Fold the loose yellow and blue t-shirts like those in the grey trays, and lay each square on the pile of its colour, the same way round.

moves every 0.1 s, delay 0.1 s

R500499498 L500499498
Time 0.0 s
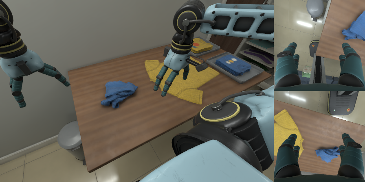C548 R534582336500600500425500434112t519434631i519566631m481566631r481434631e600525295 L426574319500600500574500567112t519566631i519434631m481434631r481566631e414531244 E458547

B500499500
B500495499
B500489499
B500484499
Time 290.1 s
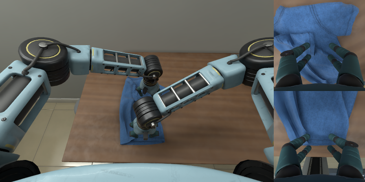C558 R511637284499600500600501501045t519470631i519531631m481530631r481469631e580554302 L516637330503600507583501444044t519531631i519470631m481470631r481530631e446556304 E500557

R541488504500504499500t500505499i500493499m500493499r500507499 L481489489497494501500t500493499i500510498m500510498r500490498
R546488506500504499500t500502500i500498500m500498500r500502500 L480488486496493501500t500500501i500501500m500501500r500499500
R548489509500504499500t500506499i500491498m500491498r500509498e549482473 L481489484496492501500t500496500i500506499m500506499r500494499
R548491511500505499500t500500501i500500501m500501500r500500501 L484491482495492502500t500500501i500499501m500500501r500501501
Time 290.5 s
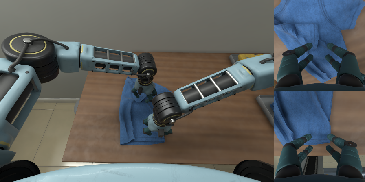C558 R526634286499600500600501496037t519473631i519526630m481526631r481474630e596549295 L509633325502600503587500450036t519527631i519475630m481475630r481525630e438553304 E500557

R548493517500508499500 L488493476496489501500t500499500m500499501
R547495524500511499500t500499500m500503501 L492495469498486501500i500499501m500499501r500501501
R545496535500513499500i500501500r500499500 L496496459499484501500t500496499i500506499m500506499r500494499
R541497543500514499500t500501500m500500501 L500497451500483501500t500497500i500502500m500502500r500498500
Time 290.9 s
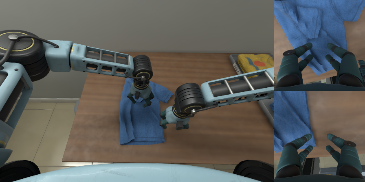C558 R542632294499600500599501485037t519473631i519527631m481527631r481473631e612546282 L506632316500600501593500464034t519526631i519476631m481476631r481525631e434551304 E500557

R531497547500515499500i500499500m500499500r500501500 L504498447500483500500t500493498i500510497m500511497r500489497
R519498547500515499500i500499500r500501500 L507499448500483500500t500498500i500500501m500500501r500500501
R505500546501515499500 L512501453499485500500t500496500i500506499m500506499r500494499e516501502
R495503544501515499500t500501500i500498500m500498500r500502500 L517504458499488500500t500502501i500498501m500498501r500502501e523503502
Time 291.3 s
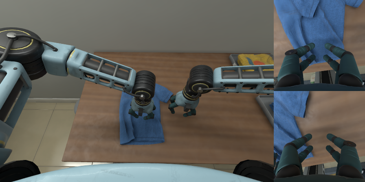C558 R551631311500600500594500467036t519474631i519526631m481526631r481474631e613546280 L508631298500600501599500484024t519521630i519480630m481481631r481519630e436550304 E500557

R487508545501515499500i500499500m500499500r500501500e474501528 L525508464499490500500t500501501i500498501m500498501r500502501e532507502
R484511546501515500500e469505530 L531512468499491500500t500501501i500498501m500497501r500502501
R483513544501514500500e470506527 L534513473499491500500t500499500
R483513539501512500500e472509523 L533513478500492499500t500499500
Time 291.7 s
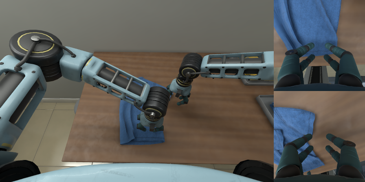C558 R547635327500600499587499451034t519475631i519525631m481525631r481475631e604547289 L518635287499600500600501495026t519521631i519479631m481480631r481520631e449553304 E500557

R486512531501509500500e475510519 L527511484500494499500
R488509523501507500500e480507514 L521508489500496499500
R492505514 L512505493
hold
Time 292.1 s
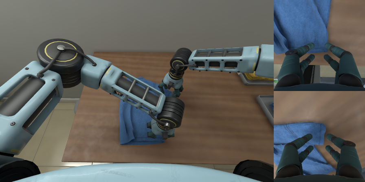C558 R543638336500600499582499443034t519475631i519525631m481525631r481475631e597550294 L526638282500600500600500501025t519521631i519479631m481479631r481521631e458557302 E500557

hold
hold
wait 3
R498499499 L498500500
hold
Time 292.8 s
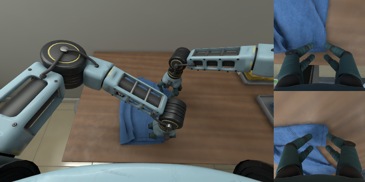C558 R543638337500600500582500443034t519475631i519525631m481525631r481475631e596550294 L527638282500600500600500501025t519521631i519479631m481479631r481521631e458557302 E500557

hold
hold
hold
R499505499500501500500 L499505499
R499510500500503500500 L498510500
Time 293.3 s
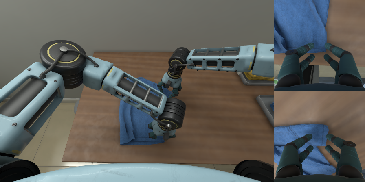C558 R542639337500600500582500442034t519475631i519525631m481525631r481475631e596550294 L527639283500600500600500501025t519521631i519479631m481479631r481521631e458557302 E500557

R499515501500504500500 L497515500
R499517502501504500500 L497517500
R499517502501504500500 L498517500501499500500
R499516501501504500500 L498516500
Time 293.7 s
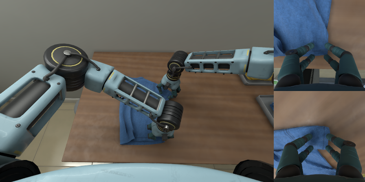C558 R542644337500600500579500439034t519475631i519525631m481525631r481475631e595553295 L526644283500600500600500502025t519521631i519479631m481479631r481521631e458560302 E500557

R499510500 L498511499
R499505499500501500500
L499501499
hold
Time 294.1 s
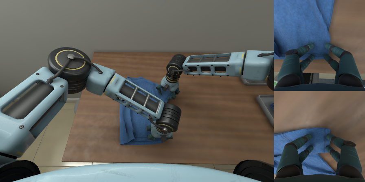C558 R542647338500600500578500437034t519475631i519525631m481525631r481475631e594555296 L526647283500600501600500502025t519521631i519479631m481479631r481521631e459561302 E500557

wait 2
R500501499 L499501499
R500502499 L499502499
R499503499 L499502499
R499502499 L499502499
R499502499 L499502499
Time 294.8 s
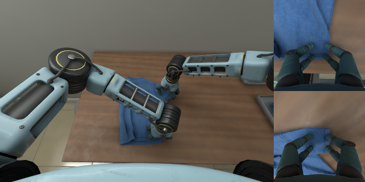C558 R542648338500600500578500437034t519475631i519525631m481525631r481475631e594555296 L526648283500600501600500502025t519521631i519479631m481479631r481521631e459562302 E500557

R499503499 L499503499
hold
R499502499
Lr500501500
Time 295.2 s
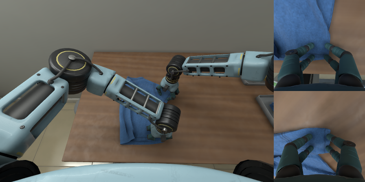C558 R542648338500600500578500437034t519475631i519525631m481525631r481475631e594555296 L526648283500600501600500502025t519521631i519479631m481479631r481521631e459562302 E500557

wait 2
Rt500504499i500494499m500494499r500505499 Lt500497499i500505499m500505499r500496499
Rt500511497i500483495m500483495r500517495 Lt500493498i500511497m500511497r500489497
Rt500518493i500473489m500473489r500527489 L499501499t500489496i500517494m500517494r500483494
R500501499t500516494i500476490m500476490r500524490 Lt500491497r500486495
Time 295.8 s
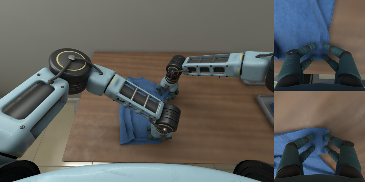C558 R542649338500600500578500437011t519485628i519512627m481512627r481488627e594555296 L526648283500600501600500502010t519515629i519488629m481488629r481512629e459562302 E500557

R500500499t500510497i500487495m500487495r500513495 L500501499t500492498i500511496m500512496r500488496
R500500499t500503501i500498501m500495500r500506499 Lt500497500i500503499m500504499r500496499
R499501499t500500502i500501502m500499501r500502501 L499501499t500500501i500499502m500501501r500499501
R499502499t500499502i500503503m500501502r500500502 L499502499t500501501i500498502m500500501r500500501
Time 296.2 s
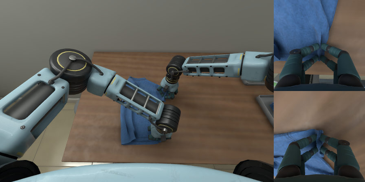C558 R543649338500600500578500437002t519489628i519507626m481509627r481491627e594555296 L526649283500600501600500502001t519510628i519493627m481492628r481509628e459562302 E500557

Ri500503503m500501502r500499502 Lt500502501i500497502m500498501r500502501
Rt500498502i500504503m500502502r500498502 Li500497502r500502502
Lt500502502i500496502m500497502r500503502
Rm500503501r500497501 Lt500503502m500497502r500503502
Rt500498501i500503501m500503501r500497501 Li500496502m500497502r500504502
Rt500496501i500505501m500505501r500495501 Lt500504501i500495501m500496501r500505501
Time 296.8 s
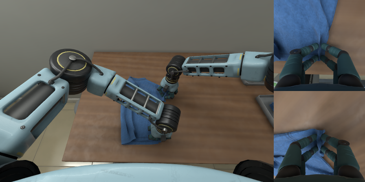C558 R543649338500600500578500437006t519489629i519511629m481511629r481490629e594556297 L526649283500600501600500502005t519511630i519490629m481490629r481510629e459562302 E500557

Rt500493502i500507502m500507502r500493502 Lt500505502i500494502m500494502r500506502
Rt500493502i500507502m500507502r500492502 L499502500i500494502m500494502r500506502
R500502499t500493502i500507502m500507502r500492502 Lt500505502i500494502m500494502r500506502
Rt500493502i500507501m500507502r500492502 Lt500505501i500494502m500494502r500506502
Rt500496502i500504501m500504502r500495502 Lt500503501i500496501m500496502r500504502
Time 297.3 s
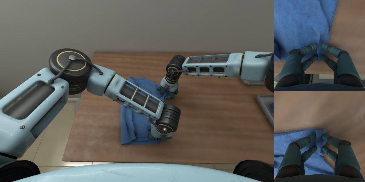C558 R543648339500600500578500437016t519484630i519516631m481516630r481484630e594555297 L526648283500600501600500502011t519514631i519487630m481487630r481513630e459562302 E500557

Rt500498501i500501500m500502501r500498501 Li500497501
Rt500505499i500491498m500493498r500507498 L499502500i500499501m500499501r500502501
R500502499t500510496i500483494m500486494r500515494 Lt500496498i500506498m500505498r500495498
Rt500511496i500482494m500484494r500516494 Lt500492497i500512496m500511496r500490496
